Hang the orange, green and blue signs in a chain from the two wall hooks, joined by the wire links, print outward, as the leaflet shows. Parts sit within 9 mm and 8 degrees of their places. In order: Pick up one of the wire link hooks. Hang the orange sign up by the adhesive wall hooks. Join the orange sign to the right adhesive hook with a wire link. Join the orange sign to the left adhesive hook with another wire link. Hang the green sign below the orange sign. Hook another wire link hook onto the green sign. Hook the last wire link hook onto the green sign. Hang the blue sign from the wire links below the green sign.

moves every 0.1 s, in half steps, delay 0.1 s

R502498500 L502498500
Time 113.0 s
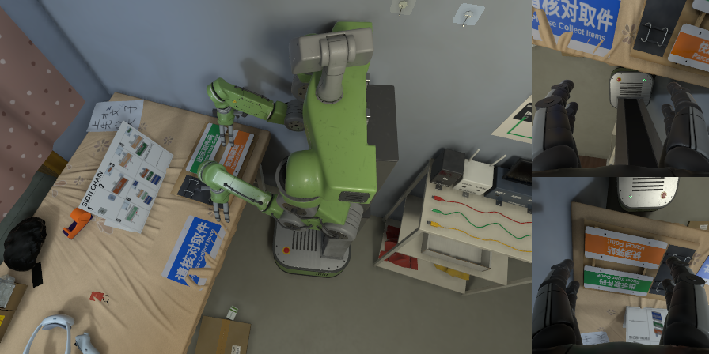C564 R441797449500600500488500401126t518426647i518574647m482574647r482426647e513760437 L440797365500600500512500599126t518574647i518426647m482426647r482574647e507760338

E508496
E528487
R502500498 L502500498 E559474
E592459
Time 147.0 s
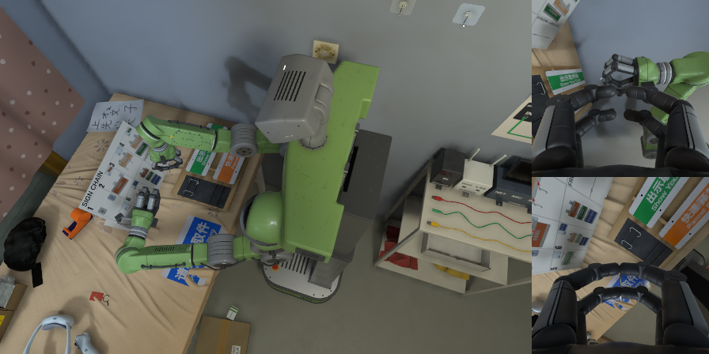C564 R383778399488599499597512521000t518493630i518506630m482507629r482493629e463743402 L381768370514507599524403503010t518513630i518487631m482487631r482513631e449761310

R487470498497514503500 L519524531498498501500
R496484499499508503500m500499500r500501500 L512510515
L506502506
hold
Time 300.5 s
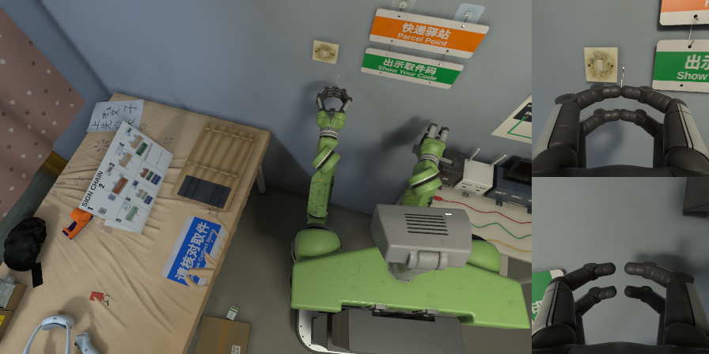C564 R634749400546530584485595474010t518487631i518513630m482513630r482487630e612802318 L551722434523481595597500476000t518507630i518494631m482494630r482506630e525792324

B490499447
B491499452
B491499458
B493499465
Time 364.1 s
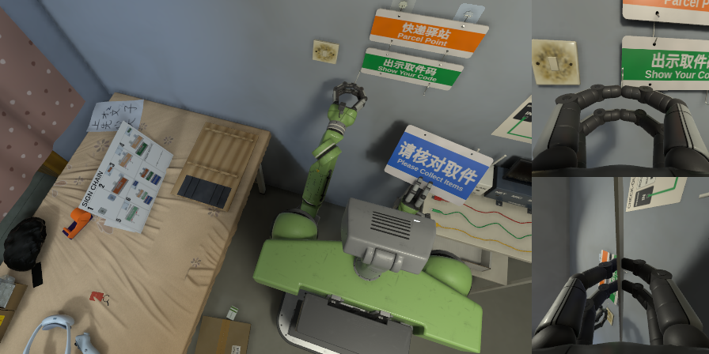C564 R626781372534422552543562565000t518494646i518507646m482506645r482494646e595829263 L560722436542481589590500457000t518507630i518494631m482494630r482506630e515796340

hold
hold
hold
hold
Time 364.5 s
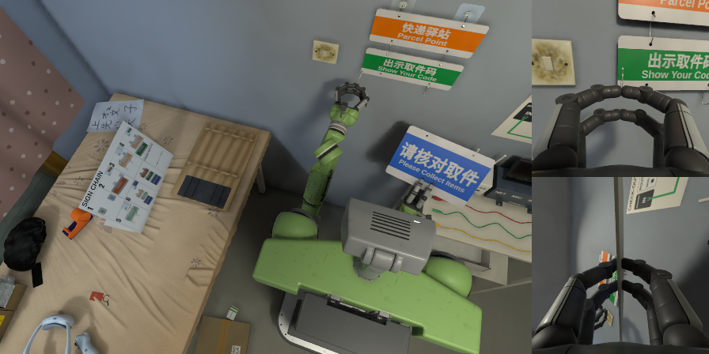C564 R626781372534422552543562565000t518494646i518507646m482506645r482494646e594829263 L560722436542481589590500457000t518507630i518494631m482494630r482506630e515796340

hold
L502500493496500501500
L503500490492498503500e506494504
L505502485489498504500e511490507
L507502483486498507500e512488509
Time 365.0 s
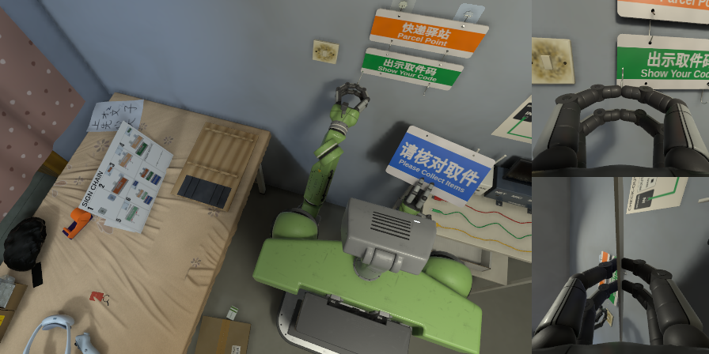C564 R626781372534422552543562565000t518494646i518507646m482506645r482494646e594829263 L561722435542485589590500457000t518507630i518494631m482494630r482506630e516795340

L509502482486498507500e513484508
L509502482485498505500e514484510
L507502483483498506500e517484511
L507502483484498508500e517482513
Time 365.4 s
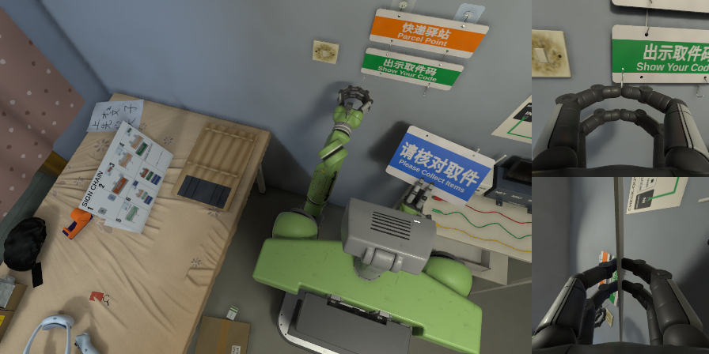C564 R626781372534422552543562565000t518494646i518507646m482506645r482494646e594829263 L563724432541497591591499459000t518507630i518494631m482494630r482506630e519792342

L509502482484498508500
L509504482485498505500
L509502482485498505500e516480509
L509502482484498508500e520480514
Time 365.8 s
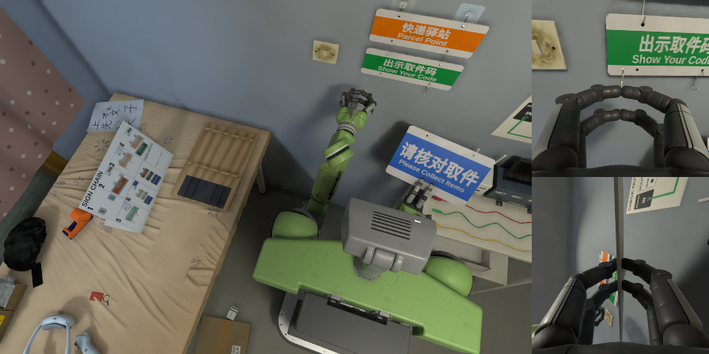C564 R626781372534422552543562565000t518494646i518507646m482506645r482494646e594828263 L565725428539510591592499460000t518507630i518494631m482494630r482506630e523788344

Re500500500 L507502485484498508500e518476510
L507502483485498505500e517478507
Re501504502 L509504482485498505500e517476505
L509502482484498508500e517476507
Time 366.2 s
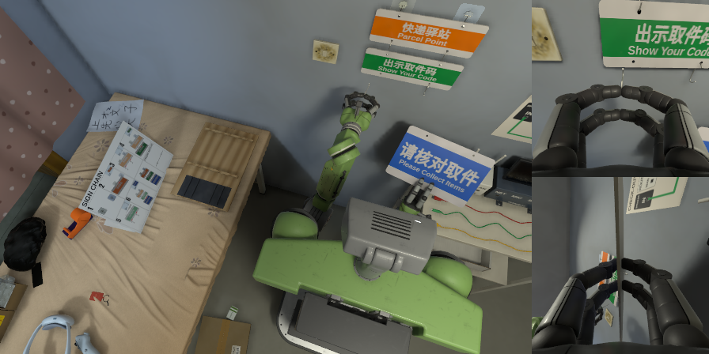C564 R626781372534422552543562565000t518494646i518507646m482506645r482494646e594829263 L566726426538521590592499462000t518507630i518494631m482494630r482506630e526784345

Re500500500 L507502483484498508500e517472507
L507502483485498505500e517474505
Re501500502 L509504484485498505500e516474503
Re501502502 L509504484483498506500e516472503
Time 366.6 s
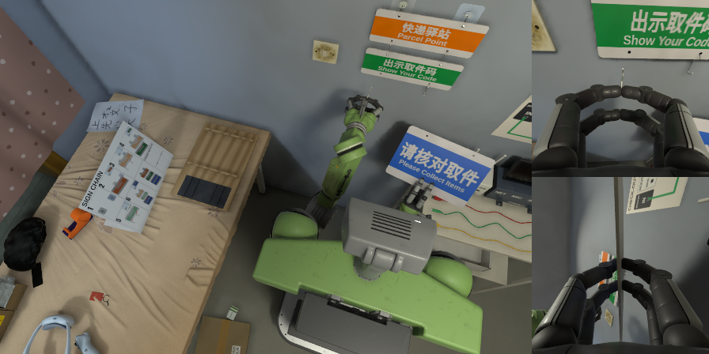C564 R626781372534422552543562565000t518494646i518507646m482506645r482494646e594828263 L568727422535532588593499463000t518507630i518494631m482494630r482506630e530778346

Re501506502 L507502483483498506500e516472503
L507502483486498507500e517474505
Re501500502 L508502487486498507500e516474503
Re501502502 L510502492486498507500e515474505
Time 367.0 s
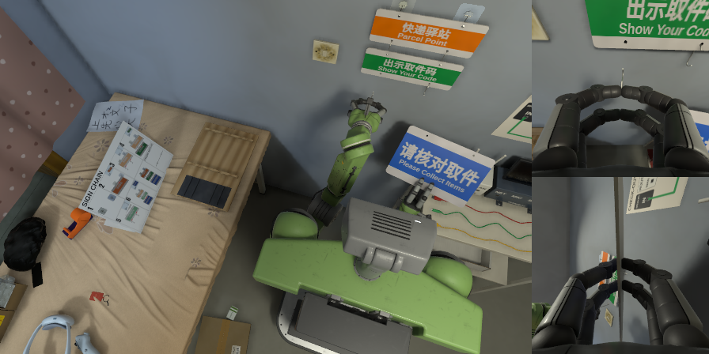C564 R626781372534422552543562565000t518494646i518507646m482506645r482494646e594829263 L570729419531545584594500465000t518507630i518494631m482494630r482506630e533773347

L511500507489498504500e517480517
L514500523e518490528
L513500531498500501500e515496531
L511500530
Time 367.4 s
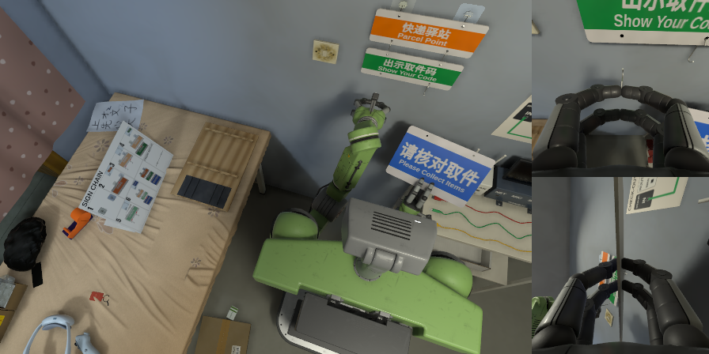C564 R626781372534422552543562565000t518494646i518507646m482506645r482494646e594829263 L573729422529550581594500466000t518507630i518494631m482494630r482506630e537770352

L504498518
hold
hold
hold
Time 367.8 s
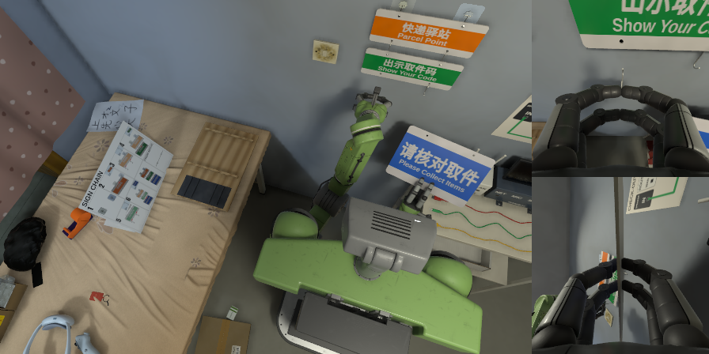C564 R626781372534422552543562565000t518494646i518507646m482506645r482494646e594829263 L574729426529550581594500466000t518507630i518494631m482494630r482506630e537769353

hold
hold
hold
hold
L497500497
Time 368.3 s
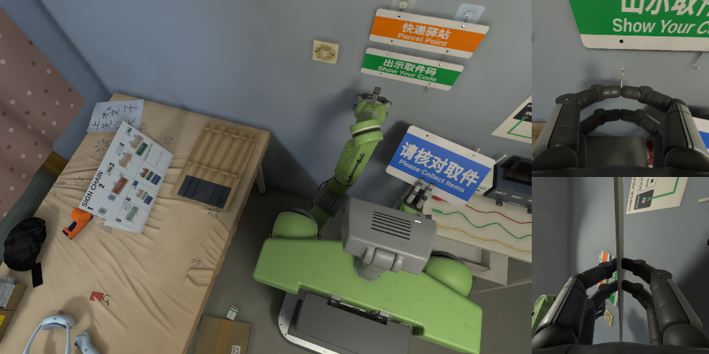C564 R626781372534422552543562565000t518494646i518507646m482506645r482494646e594829263 L574729426529550581594500466000t518507630i518494631m482494630r482506630e537769353

hold
L497498499
hold
L501496502496500501500
L503494509489498504500
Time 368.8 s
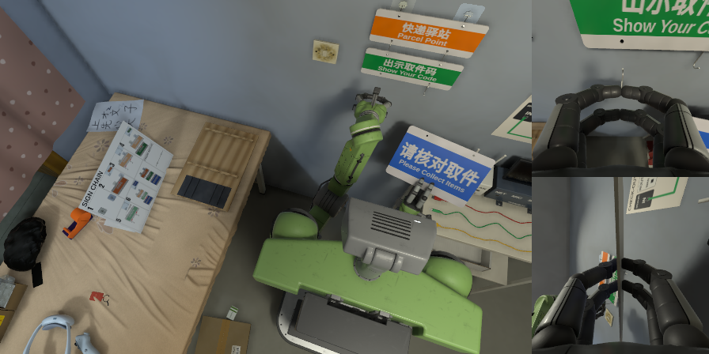C564 R626781372534422552543562565000t518494646i518507646m482506645r482494646e594829263 L574729426529551581594500466000t518507630i518494631m482494630r482506630e537769353

L505490515483496506500
L507486521478496510500
L509484525476496510500
L507482525476494510500
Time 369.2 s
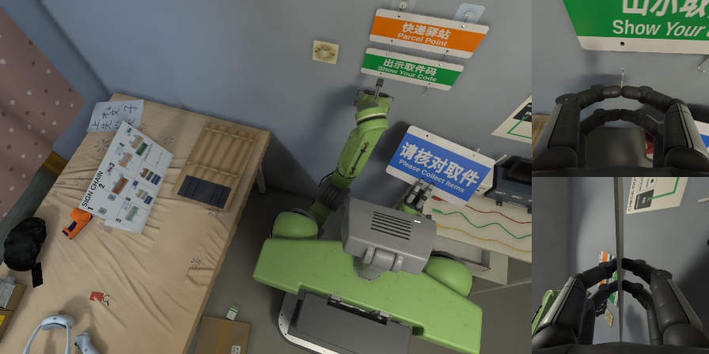C564 R626781372534422552543562565000t518494646i518507646m482506645r482494646e594829263 L576728430524563574595501468000t518507630i518494631m482494630r482506630e539755357

L506484523477494508500
Re501502502 L507486521479496507500e499424509
Re501504502 L506488517485498505500e498436505
Re501502502 L502486512492498503500e498456505
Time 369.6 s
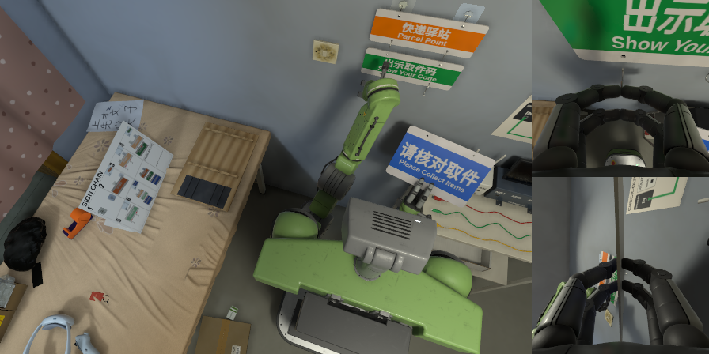C564 R626781372535422552543562565000t518494646i518507646m482506645r482494646e594830263 L577725435517576563596502471000t518507630i518494631m482494630r482506630e539739359

L501486508e499476504
Ri500462473m500467478r500535476 L499488504500500500500
L500490500
L499488498
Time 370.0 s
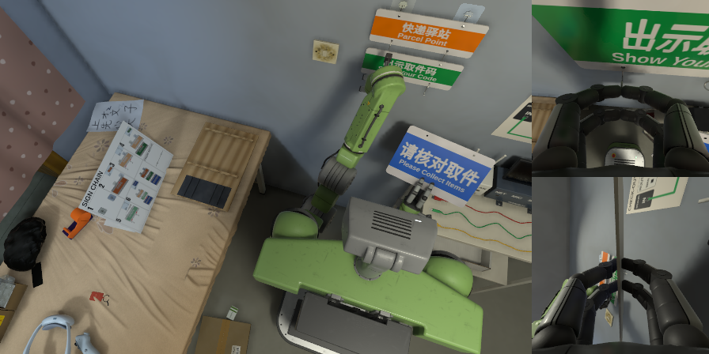C564 R626781372534422552543562565000t518494646i518507646m482507645r482494646e594829263 L578723437516577561596503472000t518507630i518494631m482494630r482506630e539734360

L499488498506500498500
L497496497509500497500
L496502495513500495500
L496504495519500493500
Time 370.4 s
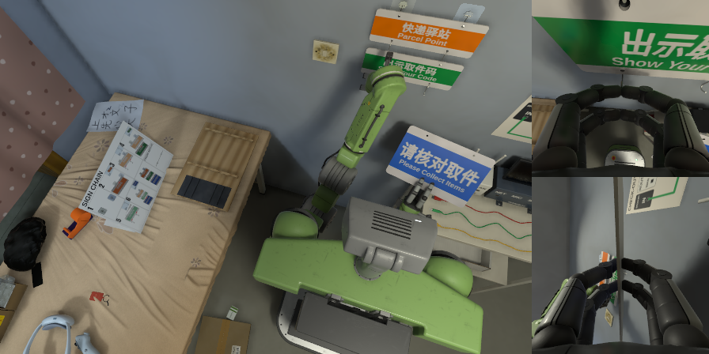C564 R626781372534422552543562565000t518494646i518507646m482507645r482494646e594829263 L578722437517574565596502472000t518507630i518494631m482494630r482506630e539738359

L496508495523500492500
L498512494523500492500
Re501502502 L497510492523500492500e504566494
Re501504502 L498510494523500492500e505568496
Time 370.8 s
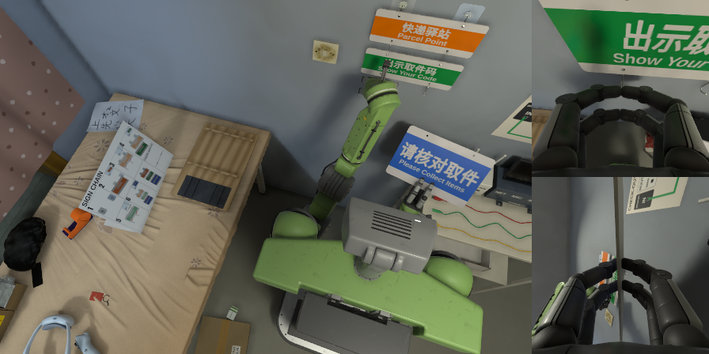C564 R626781372534422552543562565000t518494646i518507646m482507645r482494646e594829263 L578723436521562575596501472000t518507630i518494631m482494630r482506630e539752357

Re501502502 L496510495523500492500e502564495
Re501500504 L497510497523500492500e499560492
Re501498502 L497510497523500492500e499558490
L499510498523500492500
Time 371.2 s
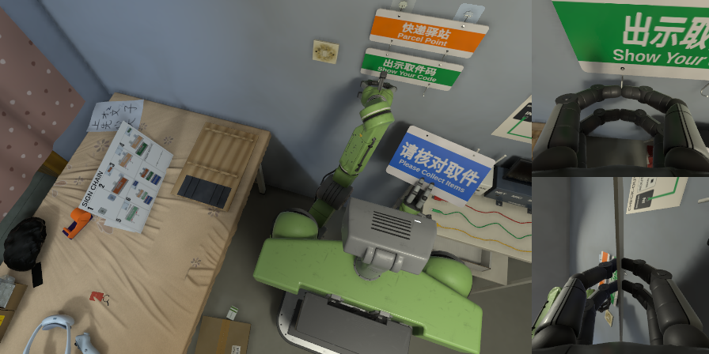C564 R626781372534422552543562565000t518494646i518507646m482507645r482494646e594829263 L578725436524548584596500472000t518507630i518494631m482494630r482506630e539765355

L499508498523500492500
L498508501523500492500
L498510501523500492500
L498510501523500492500
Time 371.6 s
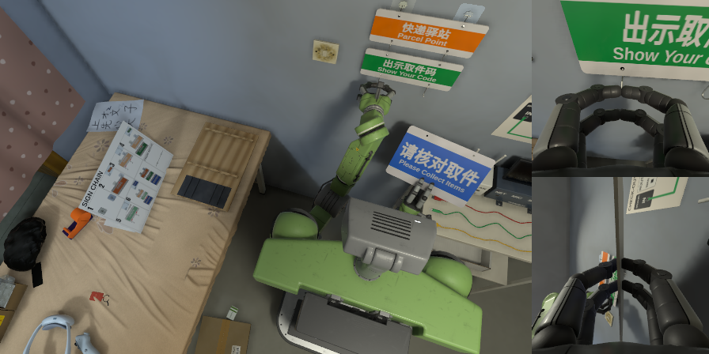C564 R626781372534422552543562565000t518494646i518507646m482507645r482494646e594829263 L578727436527532591596499472000t518507630i518494631m482494630r482506630e538777352

L499508498521500493500
L499504498516500492500
L500504500514500493500i500508495
L498502501517500494500
